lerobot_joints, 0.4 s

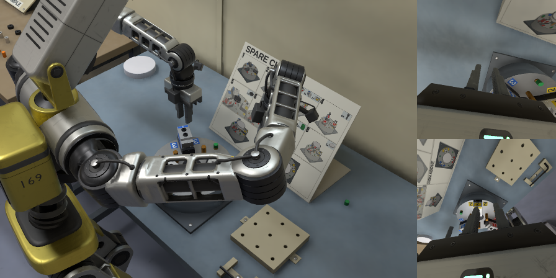R joints 109 48 -102 91 -64 95 -101, 438 -221 226, -20 13 -97, -58 -81 1, 32. L joints 97 31 -104 105 -87 78 -98, 417 97 109, 0 -1 -100, 18 -98 1, 26. Torso joints 415. Base. Camera -145 -853 1032, 41 61 -68, 82 -57 -1
{"right_j1.pos": 109.3, "right_j2.pos": 47.7, "right_j3.pos": -102.4, "right_j4.pos": 91.4, "right_j5.pos": -63.6, "right_j6.pos": 94.8, "right_j7.pos": -101.2, "right_grip.pos": 29, "left_j1.pos": 96.8, "left_j2.pos": 31.5, "left_j3.pos": -104.1, "left_j4.pos": 104.8, "left_j5.pos": -86.9, "left_j6.pos": 78.1, "left_j7.pos": -97.6, "left_grip.pos": 23, "t1.pos": 414.7, "forward.pos": 0.0, "left.pos": 0.0, "turn_left.pos": 0.0}

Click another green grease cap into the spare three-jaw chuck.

{"right_j1.pos": 104.9, "right_j2.pos": 51.1, "right_j3.pos": -105.7, "right_j4.pos": 80.9, "right_j5.pos": -60.6, "right_j6.pos": 85.0, "right_j7.pos": -82.2, "right_grip.pos": 29, "left_j1.pos": 96.2, "left_j2.pos": 31.7, "left_j3.pos": -104.5, "left_j4.pos": 104.8, "left_j5.pos": -87.6, "left_j6.pos": 77.7, "left_j7.pos": -97.8, "left_grip.pos": 23, "t1.pos": 414.6, "forward.pos": -0.1, "left.pos": 0.0, "turn_left.pos": 0.0}
